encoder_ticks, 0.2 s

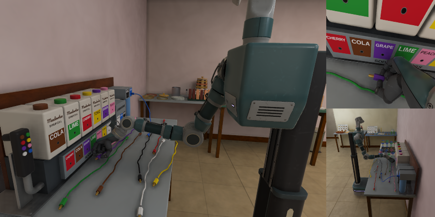R joints 20 12 -2 80 26 -58 20, 639 -167 841, 10 44 -89, 97 -24 -1, 2, tips 18 34 107, 20 59 107, 6 43 66, -9 40 58, -21 39 53. Torso joints 781. Base. Camera 260 577 1290, 10 -97 -23, -99 -11 3
2277,2185,2020,2958,2347,1393,2278,2,18,34,107,20,59,107,6,43,66,-9,40,58,-21,39,53,781,0,0,2048

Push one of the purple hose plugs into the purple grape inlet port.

2253,2186,2009,3038,2272,1358,2410,0,20,54,95,22,42,97,6,43,64,-10,41,57,-21,39,53,781,0,0,2048
